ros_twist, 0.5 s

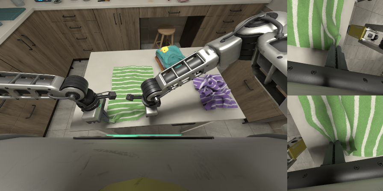R 271 -27 854, 0 0 -100, 99 11 0, 2. L 219 175 885, -20 -15 -97, -98 -5 21, 2. Base. Head 0 62. Camera 104 0 1333, 47 0 -88, 0 -100 0

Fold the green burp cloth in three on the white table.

right_twist: {linear: {x: -0.025, y: -0.026, z: 0.073}, angular: {x: 0.11, y: 0.31, z: -0.09}}
right_gripper: {position: 0.000}
left_twist: {linear: {x: 0.009, y: -0.002, z: 0.041}, angular: {x: 0.04, y: 0.04, z: -0.02}}
left_gripper: {position: 0.000}
cmd_vel: {linear: {x: 0.000, y: 0.000}, angular: {z: 0.000}}
head: {pan: 0.00, tilt: 0.00}
